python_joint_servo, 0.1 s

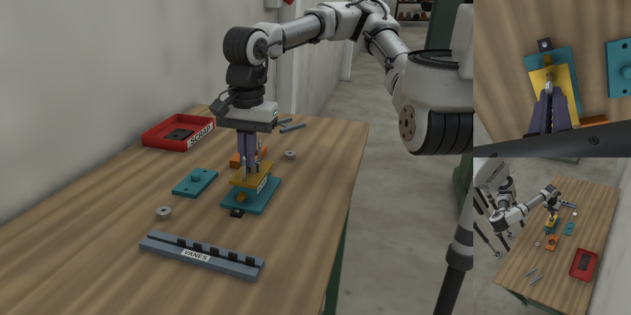R joints 67 109 -78 133 -68 85 158, 571 22 978, 0 0 -100, 100 -1 0, 4. Torso joints 612. Base. Camera 321 667 1316, 35 -83 -43, -92 -38 -2
arm.servo_j([1.172, 1.906, -1.358, 2.330, -1.185, 1.492, 2.754])
arm.gripper.move(0.004)
torso.move(0.612)
base.move(0.000, 0.000, 0.000)

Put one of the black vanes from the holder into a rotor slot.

arm.servo_j([1.168, 1.898, -1.388, 2.341, -1.212, 1.474, 2.761])
arm.gripper.move(0.000)
